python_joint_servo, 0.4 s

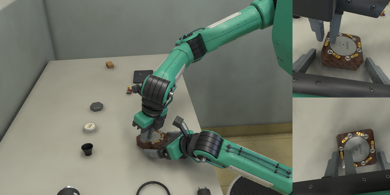R joints 71 -5 -77 62 -128 99 112, 664 92 58, 17 -20 -97, -76 -65 0, 14. L joints 11 17 -19 106 51 -51 149, 620 88 22, 60 -68 -42, -75 -66 0, 110. Torso joints 616. Camera 719 879 672, -7 -86 -50, -99 11 -5
right.servo_j([1.234, -0.095, -1.343, 1.074, -2.238, 1.724, 1.956])
right.gripper.move(0.014)
left.servo_j([0.198, 0.302, -0.324, 1.843, 0.893, -0.891, 2.596])
left.gripper.move(0.110)
torso.move(0.616)

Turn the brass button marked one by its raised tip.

right.servo_j([1.232, -0.096, -1.345, 1.072, -2.239, 1.722, 1.956])
left.servo_j([0.200, 0.294, -0.328, 1.832, 0.887, -0.885, 2.593])
